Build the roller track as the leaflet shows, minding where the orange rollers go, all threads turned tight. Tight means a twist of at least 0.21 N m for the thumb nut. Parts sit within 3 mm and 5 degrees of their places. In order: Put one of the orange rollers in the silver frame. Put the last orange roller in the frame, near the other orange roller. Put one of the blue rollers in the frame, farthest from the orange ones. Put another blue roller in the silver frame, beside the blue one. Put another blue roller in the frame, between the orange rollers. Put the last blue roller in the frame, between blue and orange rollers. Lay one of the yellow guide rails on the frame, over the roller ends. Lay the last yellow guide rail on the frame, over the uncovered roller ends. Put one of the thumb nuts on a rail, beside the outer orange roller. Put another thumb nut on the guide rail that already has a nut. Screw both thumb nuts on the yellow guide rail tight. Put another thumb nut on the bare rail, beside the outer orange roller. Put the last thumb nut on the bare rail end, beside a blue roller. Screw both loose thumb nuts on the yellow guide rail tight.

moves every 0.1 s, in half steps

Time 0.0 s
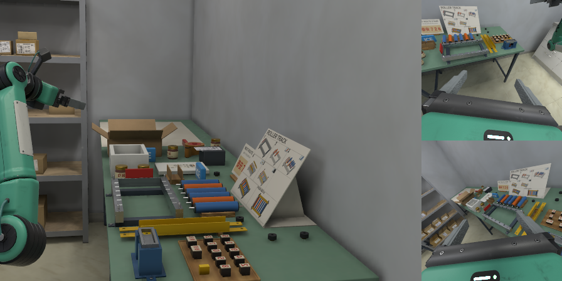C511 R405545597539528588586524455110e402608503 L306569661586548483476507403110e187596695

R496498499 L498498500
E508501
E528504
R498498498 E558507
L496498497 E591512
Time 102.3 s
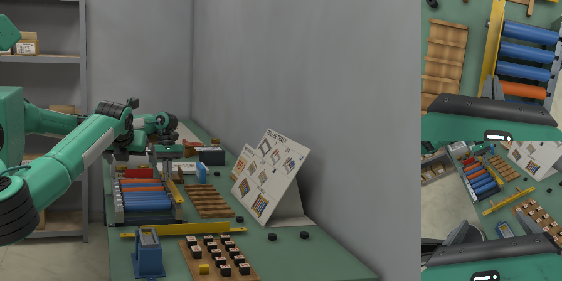C511 R451585587509566575599500488110e413578464 L465630705507594467402500478003e375593756

hold
L497498500
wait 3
L498504499
L497508497
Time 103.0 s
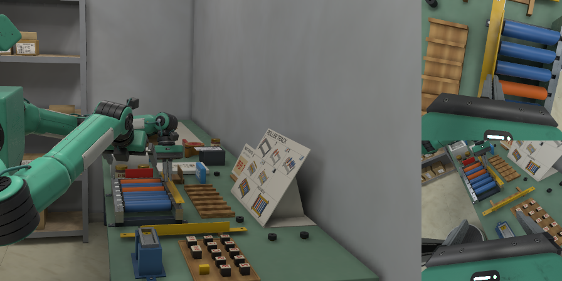C511 R451585587509566575599500488110e413578464 L465631704507594467402500478003e375593756

L497512497
L497510500503500500500
hold
L498502499
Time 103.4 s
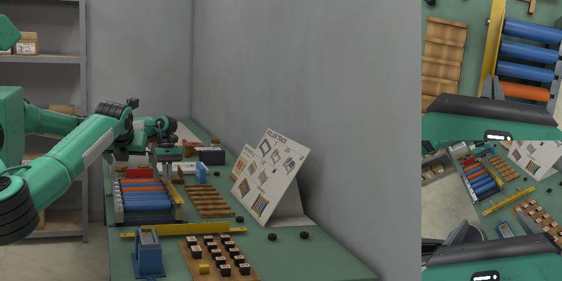C511 R451585587509566575599500488110e413578464 L465633704508594468402500478003e374594756

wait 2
L498494499
L498488499
L498482499
L497482500
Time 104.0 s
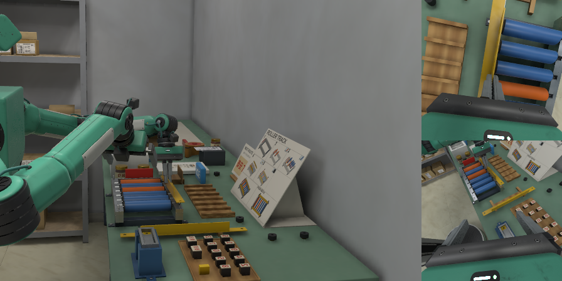C511 R451585587509566575599500488110e413578464 L465632704507595468403500478003e375593756

hold
hold
hold
L497496500504500501500
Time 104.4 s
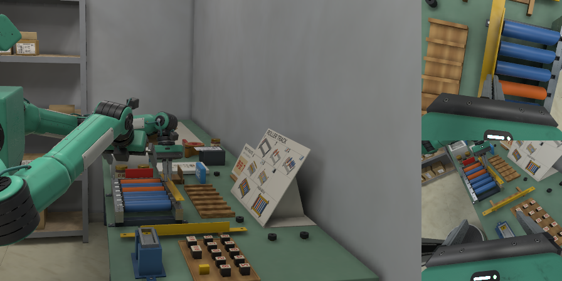C511 R451585587509566575599500488110e413578464 L465631704507595468402500478003e375593756

L497494500509502502500
hold
hold
hold
hold
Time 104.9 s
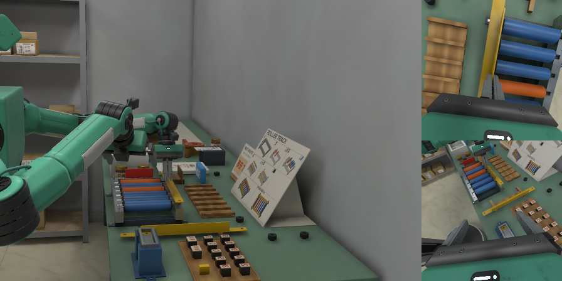C511 R451585587509566575599500488110e413578464 L465630704506596472402500479003e376592755

hold
L496502499
L493506499
L494510500
L497508500
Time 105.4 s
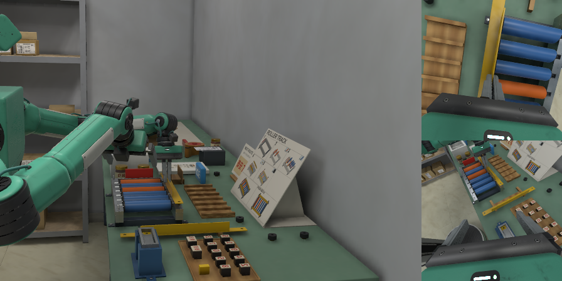C511 R451585587509566575599500488110e413578464 L465632704507596472402500479003e376593756

L497506500500500500500
hold
hold
hold
L498502499
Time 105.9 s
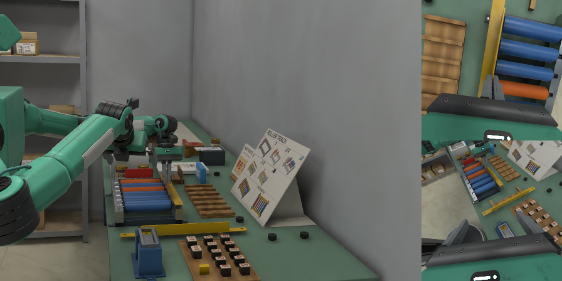C511 R451585587509566575599500488110e413578464 L465633704507596472402500479003e375593756

L498508499
L497512500
L497510500500500500519
L497506500
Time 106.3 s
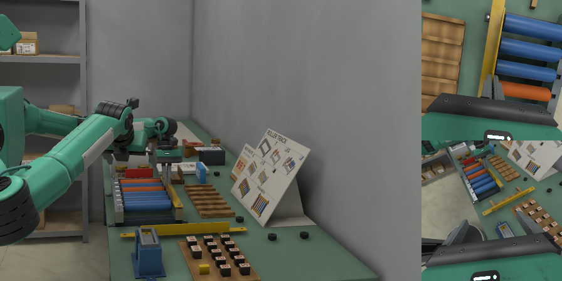C511 R451585587509566575599500488110e413578464 L465635704506596472402500479006e375594755

hold
hold
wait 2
L498484499
L498466499
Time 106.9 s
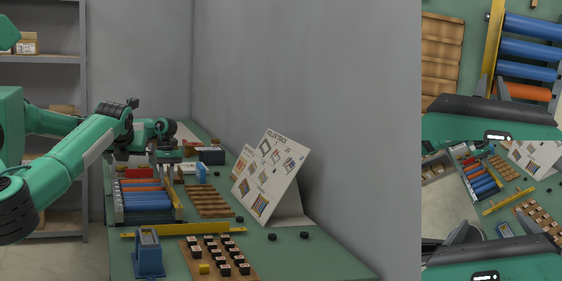C511 R451585587509566575599500488110e413578464 L464635704506596471402500479022e375594755

L500438494
L501420490500500500503
L503428479500506500500
L506452468502512501500
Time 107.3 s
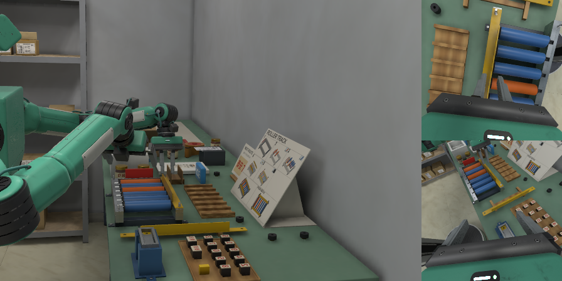C511 R451585587509566575599500488110e413578464 L465621702506596472402500480025e378590755

L507476461504524501500
L507488458507534501500
L509496450507540501500
L512498439507540501500
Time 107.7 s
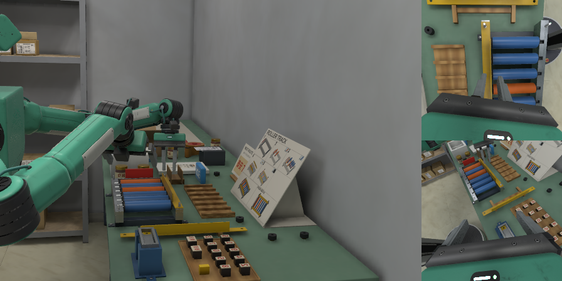C511 R451585587509566575599500488110e413578464 L467618693499597475400500501025e388588750

L516500435507540498500
L515500436508540497500
L515498436508540497500
L515498436507540498500
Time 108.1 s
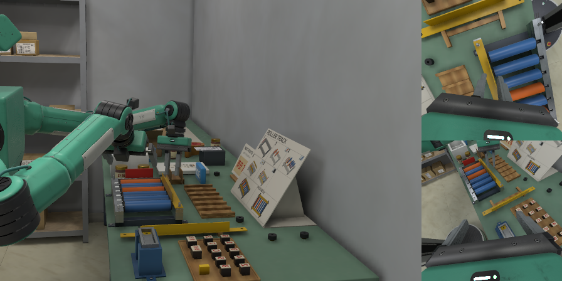C511 R451585587509566575599500488110e413578464 L471618680494598481405500530025e399587741

L515498436505538497500e549484455
L515500436507538495500e545468460
L515498436507540495500e545468457
L515498436507540495500e546480450
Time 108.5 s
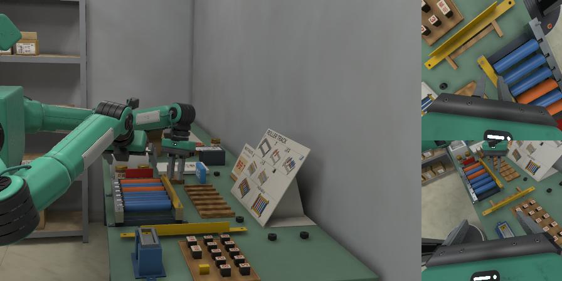C511 R451585587509566575599500488110e413578464 L474618667492599488417500556025e408582732

L516498438507540495500
L518498436505540494500
L518498436504540493500
L518498436504538493500
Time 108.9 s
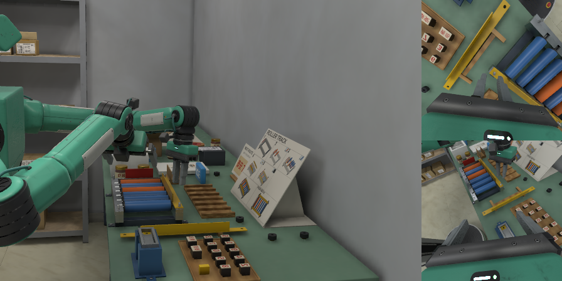C511 R451585587509566575599500488110e413578464 L478618653493600494437500577025e417580721

L516498438504538493500
L515500439504540493500
L513500451504540493500
L513504461504538493500
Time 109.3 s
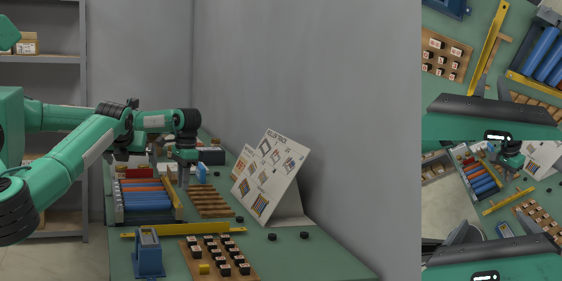C511 R451585587509566575599500488110e413578464 L482619641497600499461500592025e423578711

L510510467502530494500
L509520465501524496500
L506542468500514497500
L505562473
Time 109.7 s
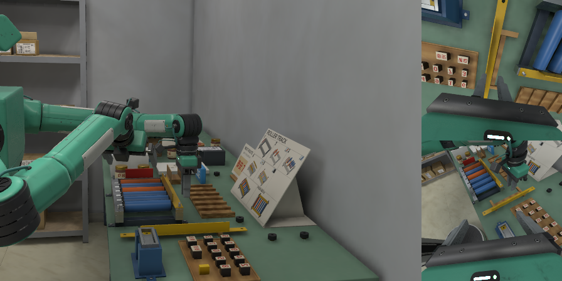C511 R451585587509566575599500488110e413578464 L484623633500600501478499598025e425579705

L503560487
L500542494
L497518500
hold
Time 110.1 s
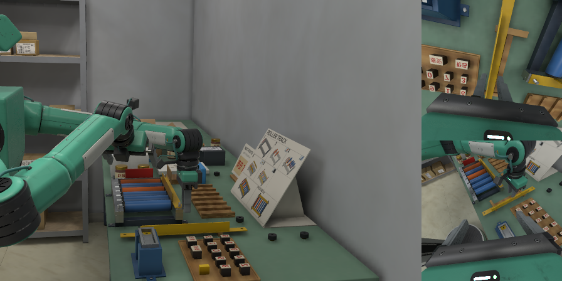C511 R451585587509566575599500488110e413578464 L485633631500600500478500598025e425584703

hold
L499500502
L499502502
L497514500
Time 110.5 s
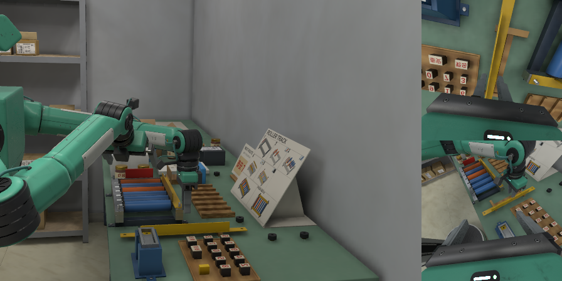C511 R451585587509566575599500488110e413578464 L485634631500600500478500598025e425584703

L498528499
L500544497
L500552497
L498548499
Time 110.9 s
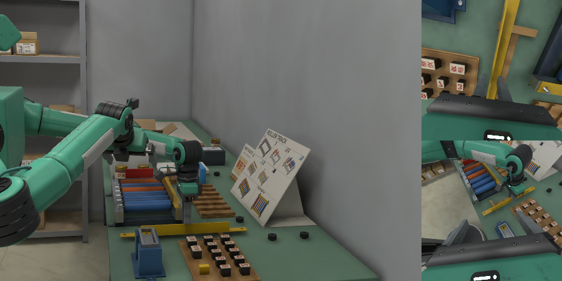C511 R451585587509566575599500488110e413578464 L485643630500600500478500598025e425588702

L497536500
L497518503
hold
hold
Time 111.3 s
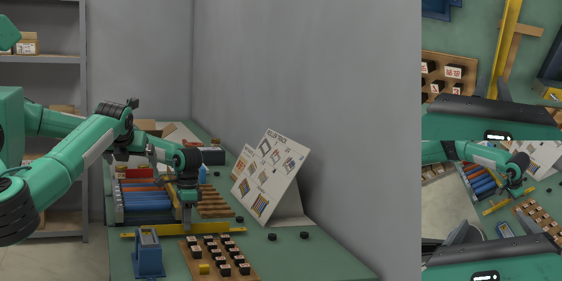C511 R451585587509566575599500488110e413578464 L485647631500600500478500598025e424590702

L497498500500500500475
hold
hold
hold
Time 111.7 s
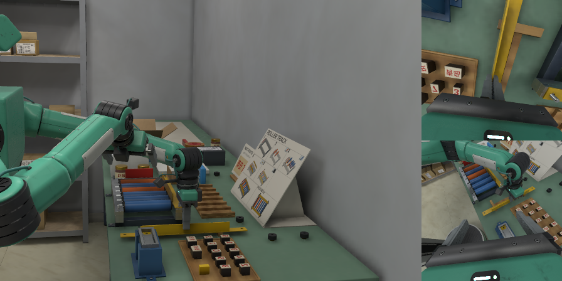C511 R451585587509566575599500488110e413578464 L485647630500600500478500598003e424590701

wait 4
L497498503
hold
hold
hold
L496486502
L496468502
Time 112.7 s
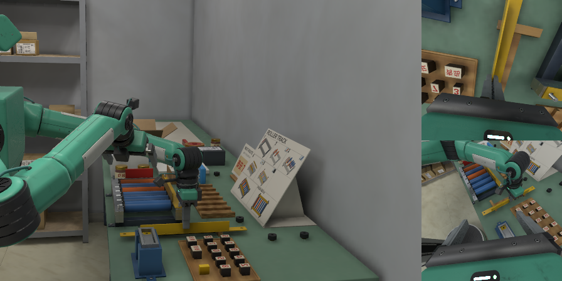C511 R451585587509566575599500488110e413578464 L485646631500600500478500598003e424590702

L499436502
L499412502
L492394506
L484394513500498500500e501458514
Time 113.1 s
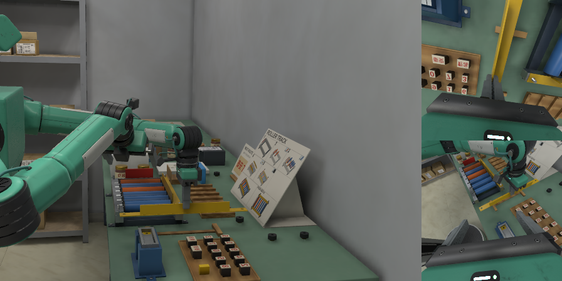C511 R451585587509566575599500488110e413578464 L484628631500600500478500598003e425582703

L476416522500494500500
L470446529500488500500
L467468535500476500500
L464482535500468500500
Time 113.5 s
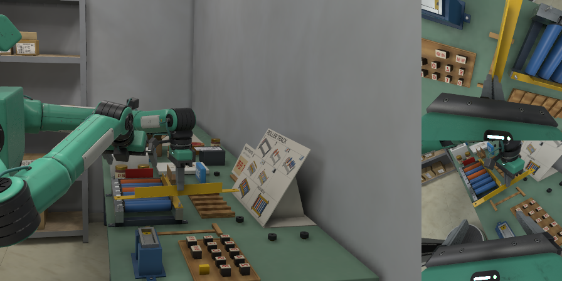C511 R451585587509566575599500488110e413578464 L479618637500600500466500594003e423577710

L459490541500462500500
L451494551499462502500e472498555
L446496557499462502500e463482568
L443498557500462500500
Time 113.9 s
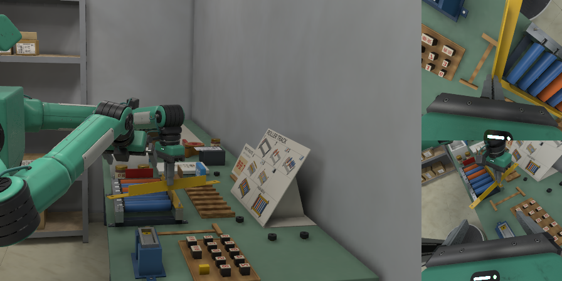C511 R451585587509566575599500488110e413578464 L469617648500600500441500581003e417576722

L443498557500460500500
L443498557500460500500
L444498560499462502500
L442498558500462503500
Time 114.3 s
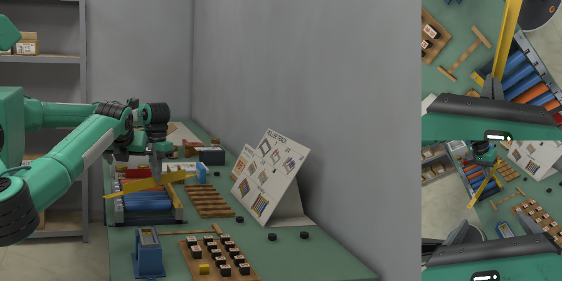C511 R451585587509566575599500488110e413578464 L459617658501600500423501564003e407577735

L442498558502462501500
L443498557500460500500
L443498557500460500500
L443496557500462500500
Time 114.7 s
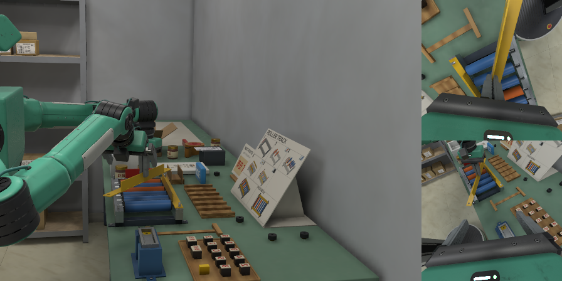C511 R451585587509566575599500488110e413578464 L448617670500600500408500539003e396577746

L443498557500462500500
L443498557499462502500
L443498557499462502500
L445498558502462501500
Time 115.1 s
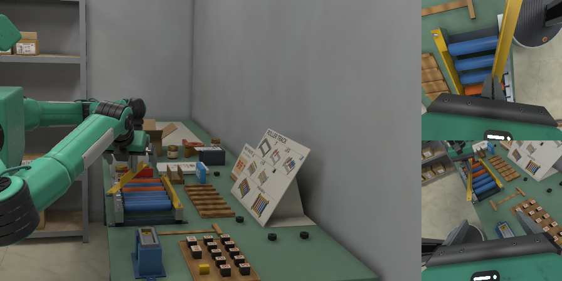C511 R451585587509566575599500488110e413578464 L435617683500600499400500509003e381577756

L443498557502460501500
L446498554500462500500
L455502546500466500500
L466510534500472500500
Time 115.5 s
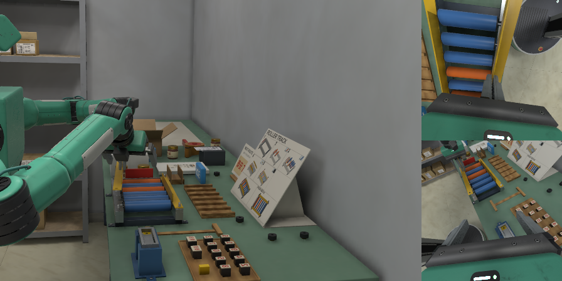C511 R451585587509566575599500488110e413578464 L425618693500600500401500483003e366576763

L478530523502482501500
L485548514e474510509
L491548508e487508502
L496536502
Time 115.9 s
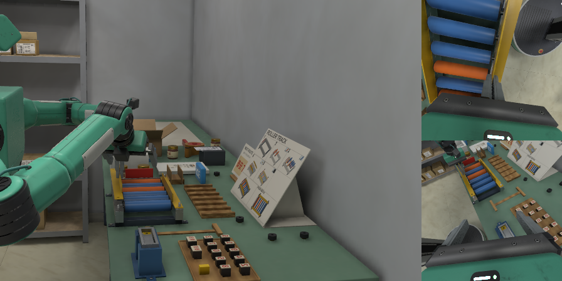C511 R451585587509566575599500488110e413578464 L423627696500600500402500478003e360578765

L497518500
hold
hold
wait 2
L501504496
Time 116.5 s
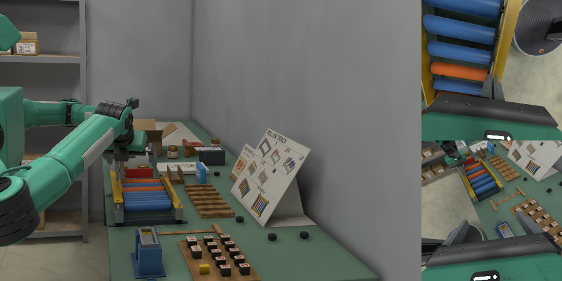C511 R451585587509566575599500488110e413578464 L423628696500600500402500478003e360578765

L504508493
L502506494498502499500
hold
L497498500500500500500
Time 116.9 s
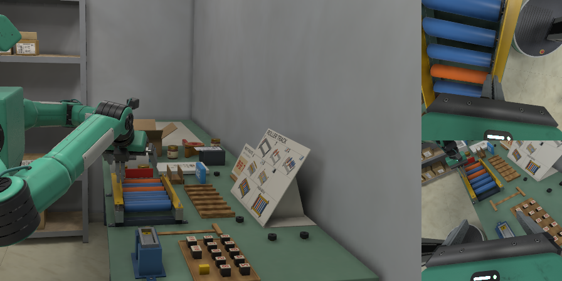C511 R451585587509566575599500488110e413578464 L423630695500600500402500479003e360579765

hold
hold
hold
L496498499
L496498499503498500500
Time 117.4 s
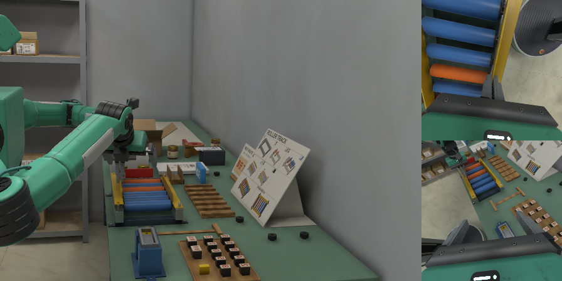C511 R451585587509566575599500488110e413578464 L423630695500600500402500478003e361579764

hold
L498496499500500500500
hold
hold
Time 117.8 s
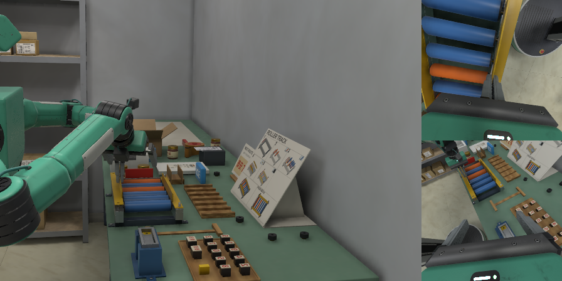C511 R451585587509566575599500488110e413578464 L423630695500600501402500478003e361579764

L498504499
L498510499
L498512499
L497508500
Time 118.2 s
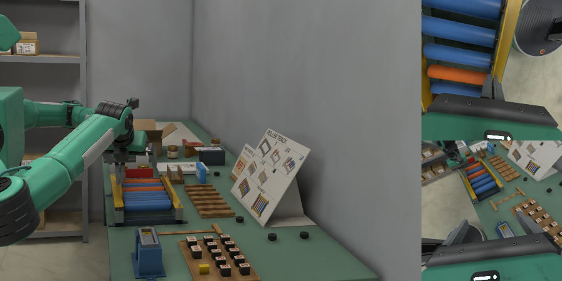C511 R451585587509566575599500488110e413578464 L423632695500600501402500478003e361580764

L497504500
hold
hold
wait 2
L498502499
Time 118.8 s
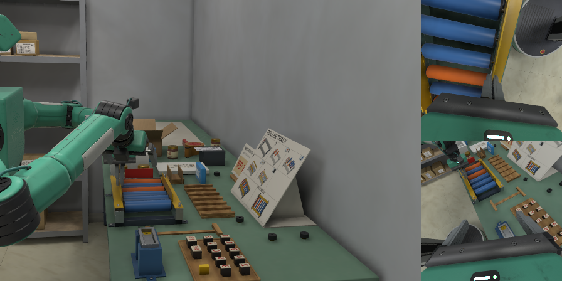C511 R451585587509566575599500488110e413578464 L423632695500600501402500478003e361580764

L498506499
L498510499
L499510502500500500519
L497506500
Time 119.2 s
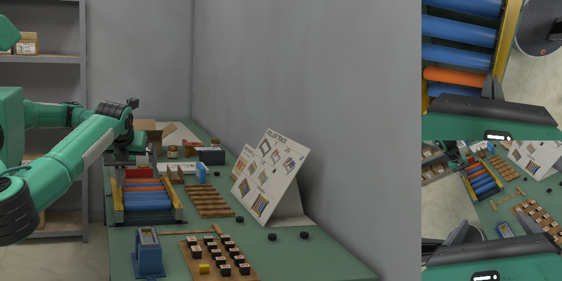C511 R451585587509566575599500488110e413578464 L423635695500600501402500478012e361581764

hold
hold
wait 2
L497488500
L497472500
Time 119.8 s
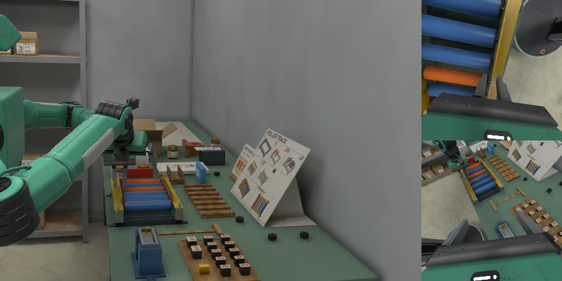C511 R451585587509566575599500488110e413578464 L423633695500600500402500478022e361581764

L498452499
L498440499
L498444499
L497460500
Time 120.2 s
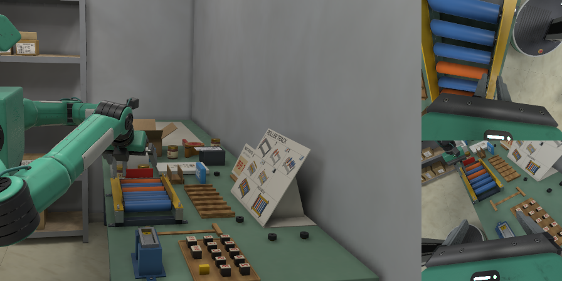C511 R451585587509566575599500488110e413578464 L423623695500600501402500478022e362578764

hold
L499494502
hold
L498498499
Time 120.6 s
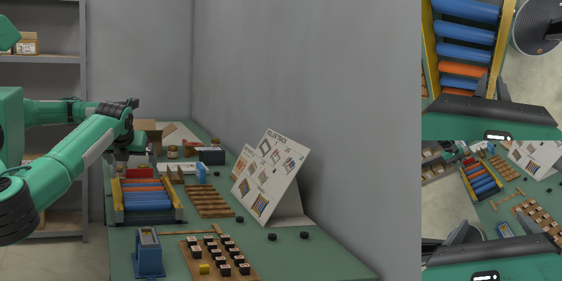C511 R451585587509566575599500488110e413578464 L423621695500600501402500478022e362577764

hold
B506501500
B516504500
B528507501
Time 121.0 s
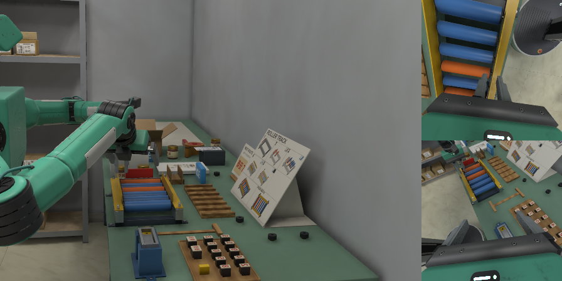C511 R454585588510566575599499488110e416578465 L426621696500600501402500478022e364577765

R506502505499500502500 B538510501
B547512502
B553514502
R496498499 B558515502
